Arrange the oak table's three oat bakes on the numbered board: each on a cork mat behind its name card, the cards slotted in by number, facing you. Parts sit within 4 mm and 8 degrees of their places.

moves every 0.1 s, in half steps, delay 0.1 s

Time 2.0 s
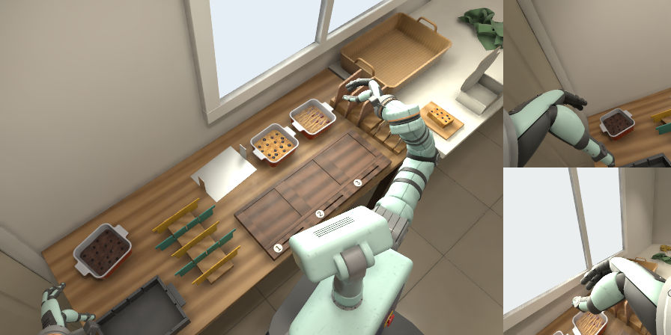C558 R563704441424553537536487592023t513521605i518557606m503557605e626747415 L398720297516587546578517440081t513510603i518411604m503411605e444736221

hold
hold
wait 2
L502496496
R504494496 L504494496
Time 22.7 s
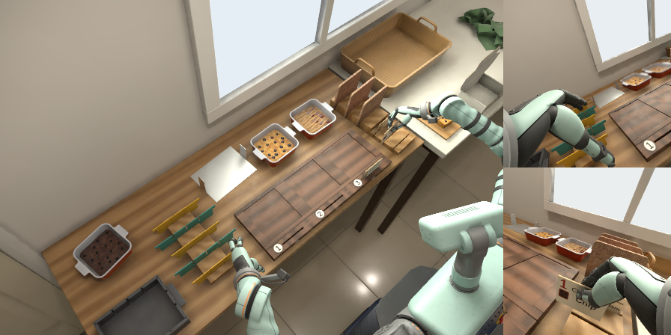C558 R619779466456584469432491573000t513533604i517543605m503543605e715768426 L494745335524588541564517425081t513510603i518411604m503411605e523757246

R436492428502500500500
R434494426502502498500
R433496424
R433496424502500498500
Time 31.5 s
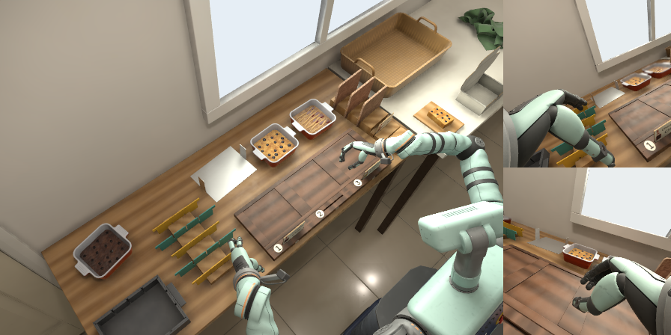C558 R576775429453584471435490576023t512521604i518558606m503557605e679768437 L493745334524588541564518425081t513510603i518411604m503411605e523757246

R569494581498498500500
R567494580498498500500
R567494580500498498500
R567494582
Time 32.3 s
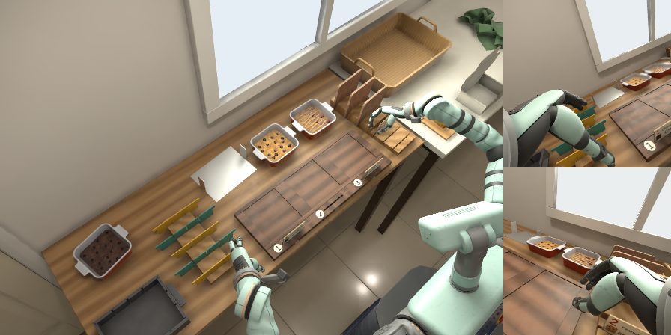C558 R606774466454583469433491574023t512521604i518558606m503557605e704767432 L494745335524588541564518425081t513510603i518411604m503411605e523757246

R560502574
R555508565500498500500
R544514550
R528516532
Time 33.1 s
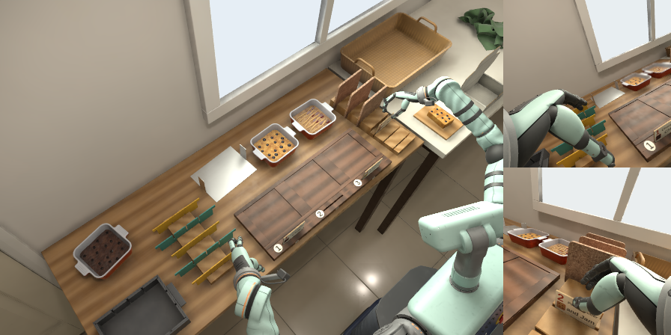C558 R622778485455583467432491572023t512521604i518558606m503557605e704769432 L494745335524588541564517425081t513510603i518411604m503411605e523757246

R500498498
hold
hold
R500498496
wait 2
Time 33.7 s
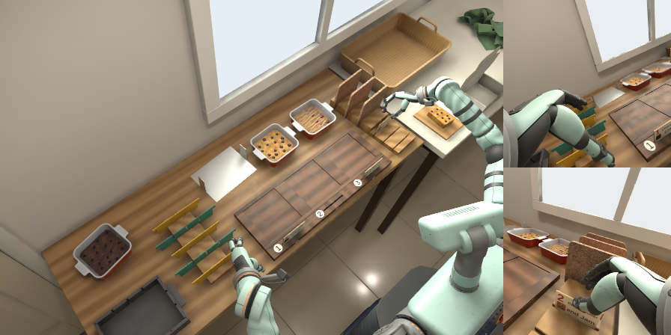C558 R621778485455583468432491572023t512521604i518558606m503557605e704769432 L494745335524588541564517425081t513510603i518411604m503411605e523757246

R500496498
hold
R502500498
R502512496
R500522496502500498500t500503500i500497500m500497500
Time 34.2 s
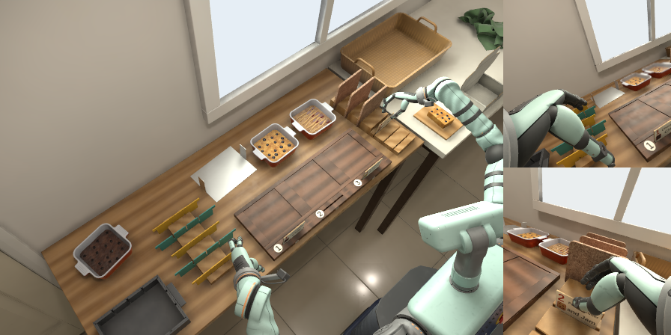C558 R621779485455583468432491572023t512521604i518558606m503557605e704770432 L494745335524588541564517425081t513510603i518411604m503411605e523757246

R502528498t501504499i500496499m500498499
R502528498t500502500i500497500m500498500
R502524498t500504500i500494500m500495500
R502518498i500496500
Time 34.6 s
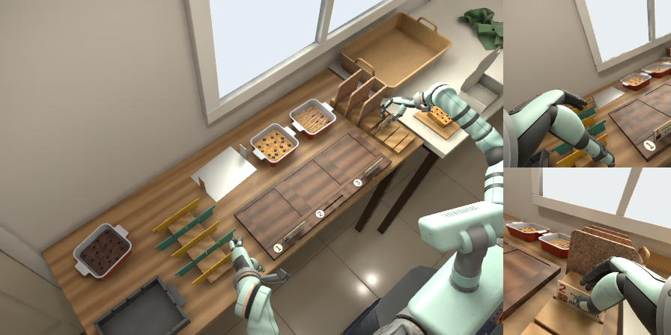C558 R621786485456584468431491572018t513524604i518554605m503555605e706772431 L494745335524588541564517425081t513510603i518411604m503411605e523757246

R500508498i500494500m500495500
Rt500503500i500494500m500495500
Rt500503500m500495500
Rt500503500i500494500m500495500
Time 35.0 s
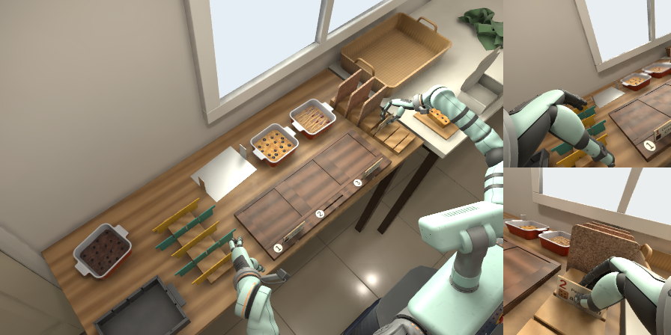C558 R621788485456584468432491572008t513527604i518548606m503549605e706773431 L494745335524588541564517425081t513510603i518411604m503411605e523757246

Rt500504501i500495500m500495500
Rt500504500m500495500
R502496498t500505500
Rt500504498i499495498m500499499
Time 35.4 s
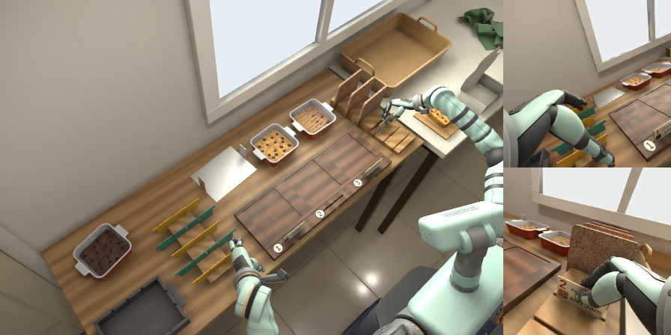C558 R621788485456584468432491572000t513530605i518543606m503543606e706773431 L494745335524588541564517425081t513510603i518411604m503411605e523757246

R502496498t501510496i499492497m501498498
Rt502516493i498489495m501496497
Rt502518493
hold
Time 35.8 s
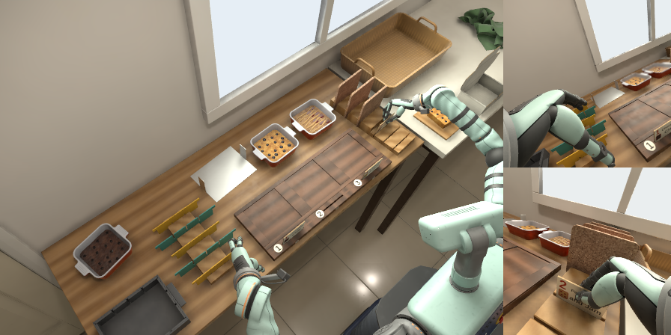C558 R621787485456584468432491572000t513531604i516541605m504542604e706773431 L494745335524588541564517425081t513510603i518411604m503411605e523757246

R502488498i501490496
R502470498
R495460487m500496498
R482462468
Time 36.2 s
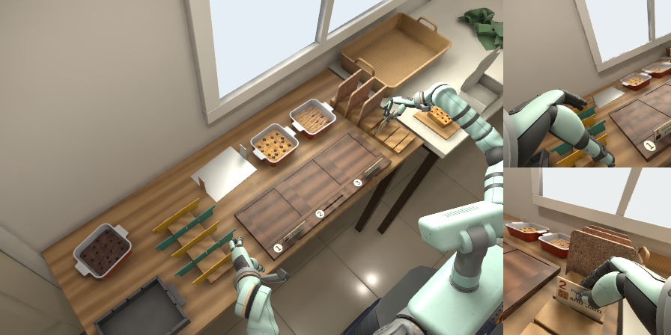C558 R621784485456584468432491572000t513531604i519541605m504543605e706772431 L494745335524588541564517425081t513510603i518411604m503411605e523757246

R470468450502500498500
R463478439502502498500i497492497
R456484430502502498500
R453488424502500498500
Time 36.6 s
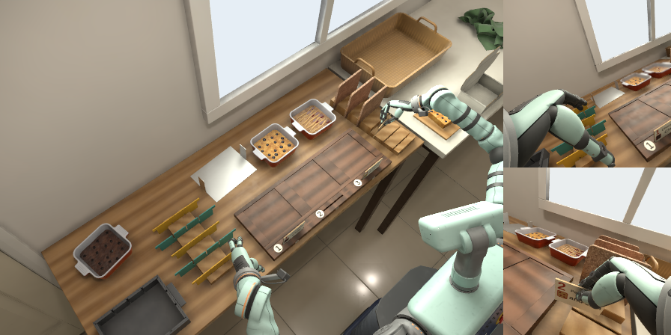C558 R614778473457585470432491573000t513531604i519540605m504543605e707768431 L494745335524588541564517425081t513510603i518411604m503411605e523757246

R449492419502500498500
R446492415502502496500
R446494415
R446494413502500498500
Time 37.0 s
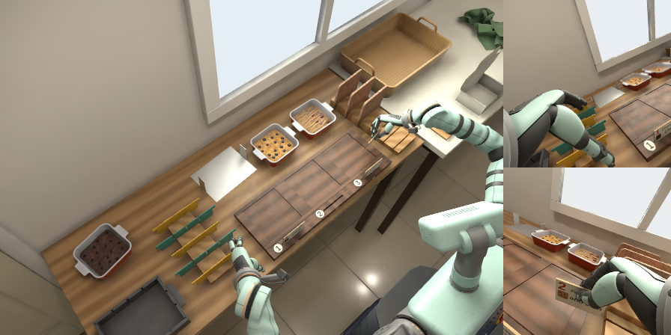C558 R602777455459587473433491574000t512531604i518541605m504543605e705766431 L494745335524588541564517425081t513510603i518411604m503411605e523757246

R444494413502500496500
R444494413502502496500
R446494413502502498500
R446492415502500498500
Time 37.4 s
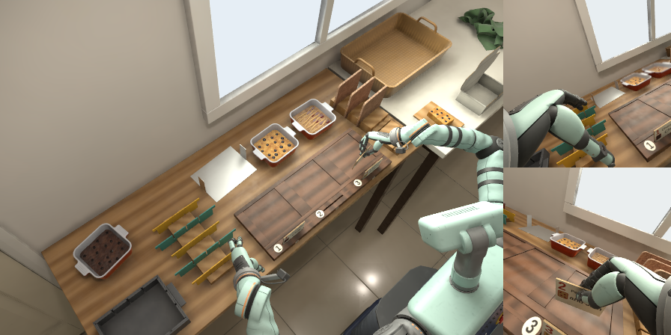C558 R589777436461589475433491574000t512531604i518541605m504543605e694765435 L493745335524588541564517425081t513510603i518411604m503411605e523756246

R447494417502500496500
R449496419
R453498424502502498500
R456498428502502498500
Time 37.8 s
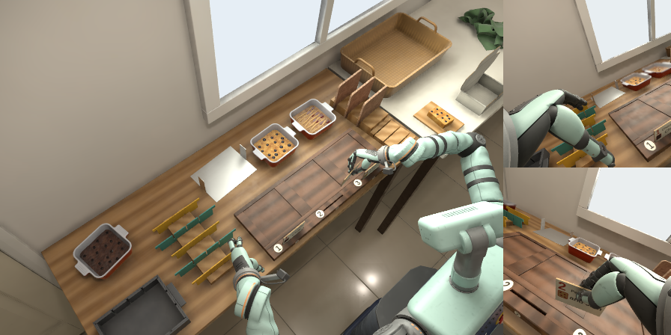C558 R576776418463590477434491574000t512531604i518541605m504543605e677763437 L493745334524588541564517425081t513510603i518411604m503411605e523757246

R457502435502500498500t503517494i499491496m500494497
R463508441502500498500
R471512452
R483514470500500498500
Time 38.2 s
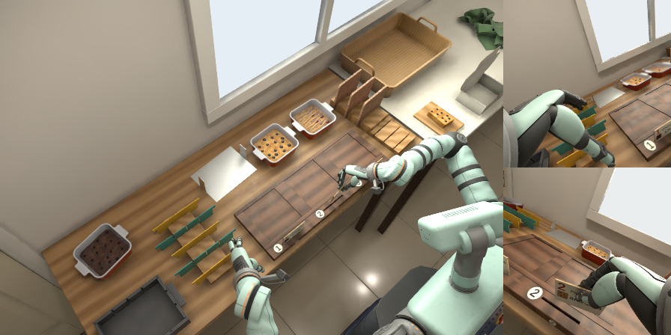C558 R567778404464591479434491575000t512531604i519540605m503542604e660760435 L493745334524588541564517425081t513510603i518411604m503411605e523757246

R494510485
R501504494
hold
hold
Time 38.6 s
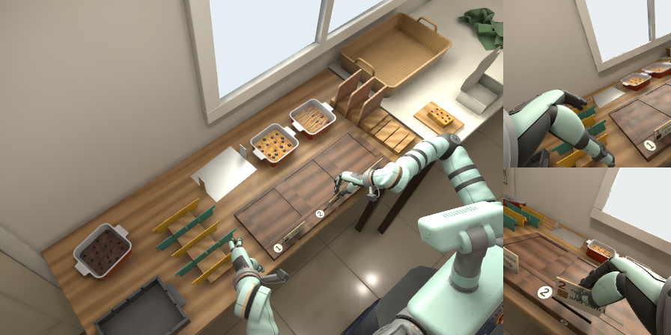C558 R565781401465591479434492575000t513531604i519541605m503542605e656761434 L493745334524588541564517425081t513510603i518411604m503411605e523757246

hold
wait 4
R504498500498504500500
R504502502496510496500
R502502502495512491500
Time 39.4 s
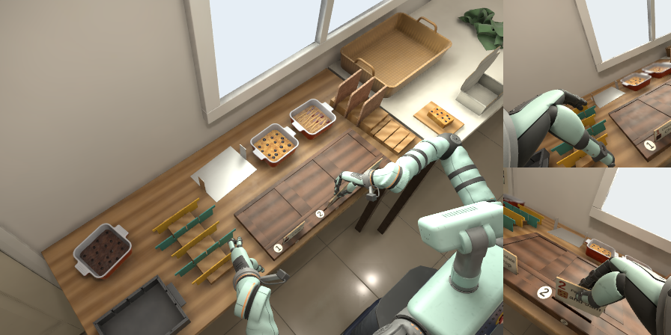C558 R565781401465591479436493576000t513531604i519541605m503542605e656761434 L493745334524588541564517425081t513510603i518411604m503411605e523757246

R502502500495512491500
R502502500497508494500
R502502500
R500502502
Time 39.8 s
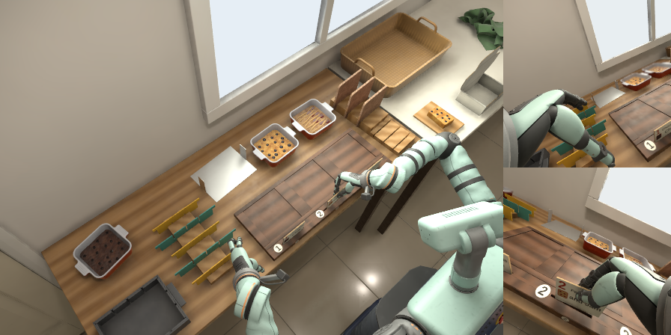C558 R565782401469593479441499581000t513531604i519541605m503542605e653758433 L493745334524588541564517425081t513510603i518411604m503411605e523757246

R500502502
R500500502
R500500502
R500502498
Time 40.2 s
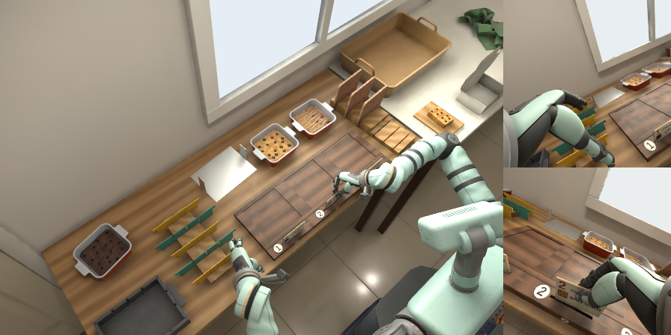C558 R564783402469593479441499581000t513531604i519541605m503542605e653759433 L493745334524588541564517425081t513510603i518411604m503411605e523757246

R501502494t504517493m501493496
R499502494
R499502494498502504500
R501502494
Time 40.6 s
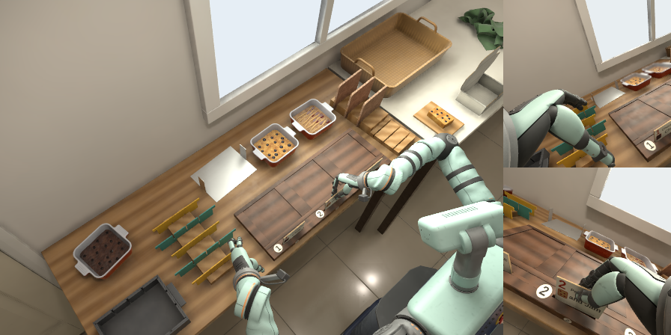C558 R564784401469592478441499581000t514532604i520541605m503542604e652759433 L493745334524588541564517425081t513510603i518411604m503411605e523757246

R500502496497500506500
R502502498495498507500
R506502501493500507500e509528505
R510504503491500509500
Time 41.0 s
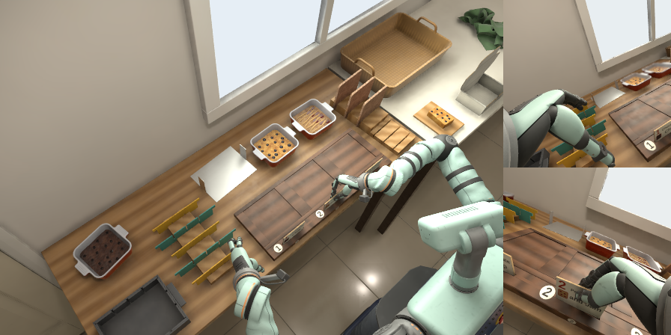C558 R563785400465590476441499581000t514532604i520541605m503542604e653762433 L493745334524588541564517425081t513510603i518411604m503411605e523757246

R509506505493500509500
R509506505493500507500
R507504505495500505500
R506500503498500504500
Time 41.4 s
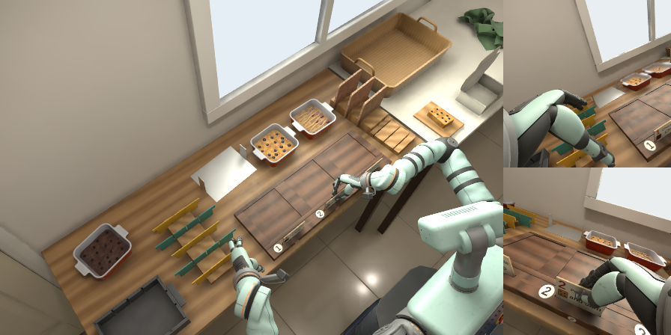C558 R564787401459586470441500581000t514532604i520541605m503542604e657767435 L493745334524588541564517425081t513510603i518411604m503411605e523757246

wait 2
Rt501513495i497492496m501494497
Rt501505499i499497499m500498499
Rt500499500i501500500m500501500
Ri501501501m500501500
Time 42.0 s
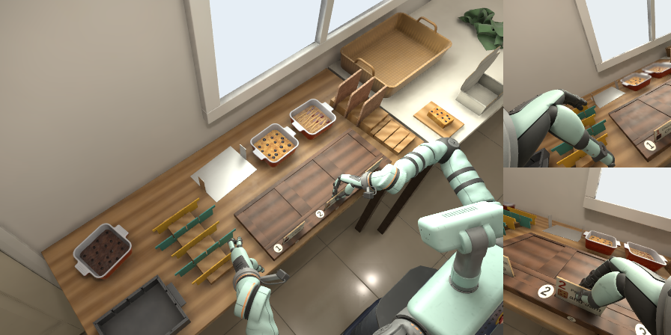C558 R565787402458586470441500581000t513531604i518541605m503542605e658768435 L493745334524588541564517425081t513510603i518411604m503411605e523757246

Rt501499500i500502501m500502500
Rt500499500i500503501m500503500
Rt500495500i500506500m500506500
Rt500493499i500512500m500508500
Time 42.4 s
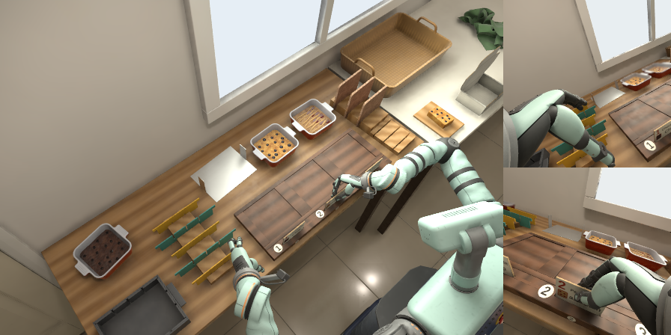C558 R565787402458586470441500581002t514529605i519544606m503545605e658768435 L493745334524588541564517425081t513510603i518411604m503411605e523757246

Rt499496500i499510500
Rt499499500i499509500
Rt499502500i499502499
hold
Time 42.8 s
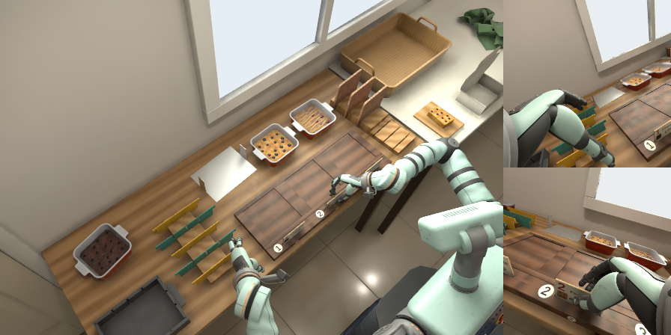C558 R565787402458586470441500581016t513524605i519553606m503552605e658768435 L493745334524588541564517425081t513510603i518411604m503411605e523757246

Rt500499500i499500499m501502501
R504478498t500496500i499504500m501505501
R504454498
R502428498m500503500
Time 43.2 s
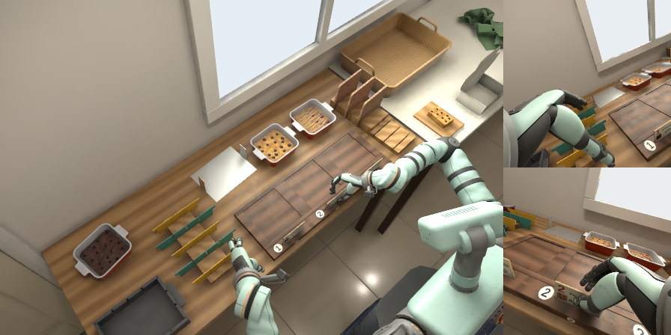C558 R565784402458586470441500581019t513523605i518555606m504556606e658767435 L493745335524588541564517425081t513510603i518411604m503411605e523757246

R502410500
R502406500t500498500i500502500m500502500
R504410500t500498500m500502500
R504430500
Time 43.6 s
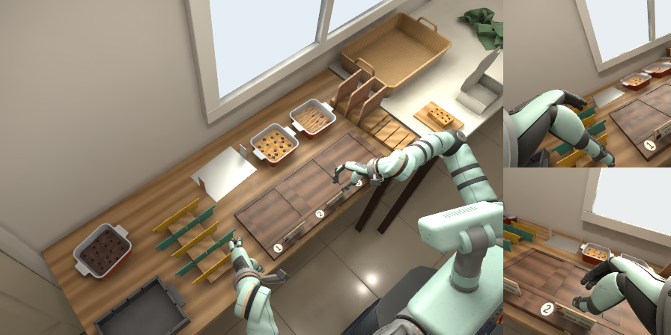C558 R565766402459586470441500581024t512521604i517558606m504558606e657755434 L493745334524588541564517425081t513510603i518411604m503411605e523757246

R504454500
R502476500
hold
hold
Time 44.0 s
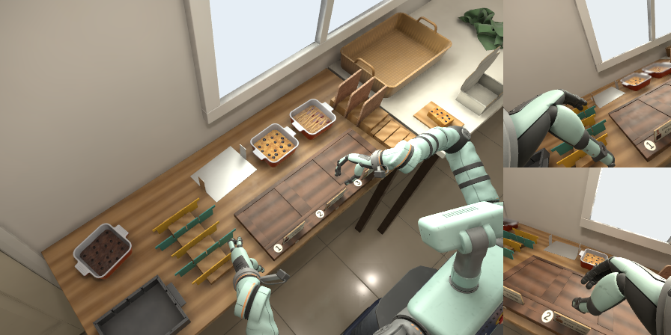C558 R565757402459586470441500581026t512520604i517559606m504559606e656748432 L493745334524588541564517425081t513510603i518411604m503411605e523757246

hold
R504496500502500500500
R502494504506498503500
R497492508511494505500
R492490513519490506500e502500500
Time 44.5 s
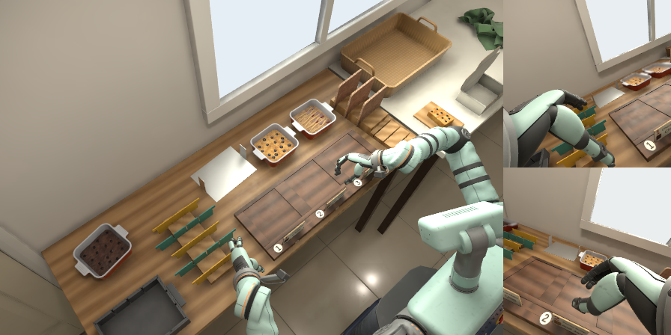C558 R564757403458586472440497580026t512520604i517559606m504559606e656749432 L493745334524588541564518425081t513510603i518411604m503411605e523757246

R490486519529486507500e508494501
R489482525537482510500e508502503
R489478529545480511500e510502503
R486474533555478511500e510496501
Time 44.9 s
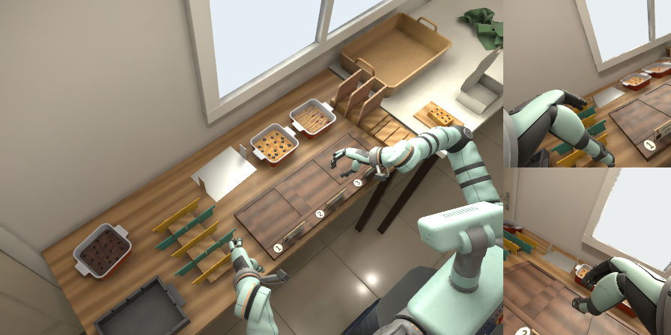C558 R561754408455588488432474569026t512520604i517559606m504559606e657748432 L493745334524588541564517425081t513510603i518411604m503411605e523757247

R486468535565474512500e514496502
R488464537575472509500e516502504
R489458541588474508500e518496502
R489454539600474506500e518496502
